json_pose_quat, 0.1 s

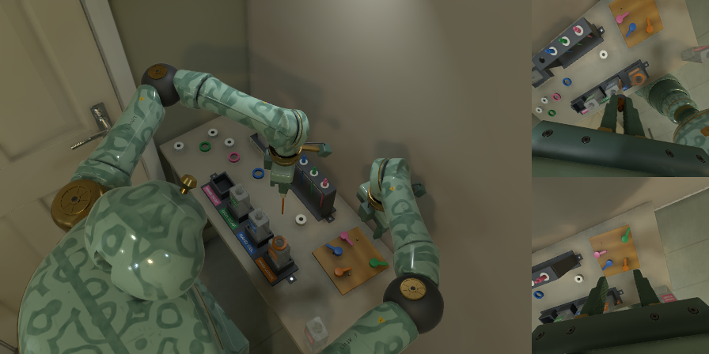R 557 -58 1052, 1 0 -100, -25 -97 -1, 43. L 438 131 1128, 1 0 -100, -78 -63 -1, 11. Base. Camera 20 -302 2025, 37 44 -82, 76 -65 -1
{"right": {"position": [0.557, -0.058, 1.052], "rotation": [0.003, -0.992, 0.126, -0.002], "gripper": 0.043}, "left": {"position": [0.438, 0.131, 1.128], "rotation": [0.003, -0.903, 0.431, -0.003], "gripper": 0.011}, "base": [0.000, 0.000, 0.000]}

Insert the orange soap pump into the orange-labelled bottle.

{"right": {"position": [0.557, -0.058, 1.051]}, "left": {"position": [0.405, 0.102, 1.121], "rotation": [-0.001, -0.902, 0.431, -0.001], "gripper": 0.008}}
